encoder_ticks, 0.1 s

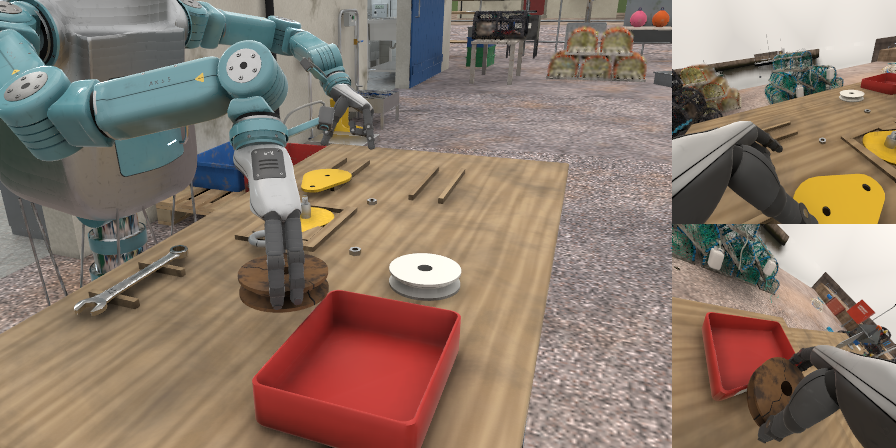R joints 76 35 -52 62 29 -92 71, 651 -407 956, -2 3 -100, 54 -84 -4, 91, tips 13 9 127, 23 115 117, 3 114 120. L joints 71 73 -78 121 62 -36 66, 483 218 946, 0 -54 -84, -100 1 0, 65, tips 15 8 124, 15 -101 125, 6 -44 74. Torso joints 291. Base. Camera 939 -925 1243, -37 85 -37, 92 39 -2
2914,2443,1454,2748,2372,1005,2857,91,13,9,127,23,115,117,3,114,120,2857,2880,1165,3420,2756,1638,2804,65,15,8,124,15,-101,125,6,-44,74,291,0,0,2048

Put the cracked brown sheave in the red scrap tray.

2914,2445,1455,2750,2373,1003,2857,76,12,25,127,22,106,121,4,108,122,2857,2881,1166,3421,2756,1637,2804,65,15,8,124,15,-101,125,6,-44,74,291,45,-17,2050
